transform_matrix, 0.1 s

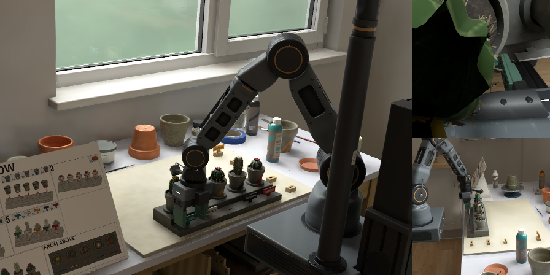R 328 257 57, 3 -1 -100, 1 -100 1, 61. Base. Camera -789 1238 846, 69 -63 -35, -65 -75 7
matrix: 0.999 0.010 0.035 0.328 0.010 -1.000 -0.007 0.257 0.035 0.007 -0.999 0.057; gripper: 0.061
base: 0.000 0.000 0.000

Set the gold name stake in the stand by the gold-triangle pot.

matrix: 0.999 0.010 0.035 0.330 0.011 -1.000 -0.006 0.255 0.035 0.006 -0.999 0.094; gripper: 0.065
